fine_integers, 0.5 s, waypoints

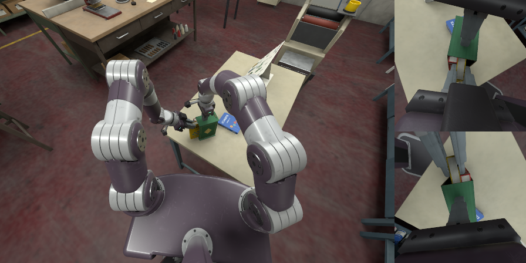R 485 17 969, -1 -1 -100, 89 46 -1, 0. L 451 84 947, 31 -64 -71, -89 -45 1, 20. Base. Camera 9 8 1627, 51 5 -86, 10 -99 0
48484,1661,96898,-16374,-26793,151,0,45053,8407,94685,21960,-13393,9014,1952,0,0,0

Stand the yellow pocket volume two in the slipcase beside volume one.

48409,1652,96507,-16363,-26782,189,0,45619,7290,94718,21927,-13384,9049,4,5,15,2
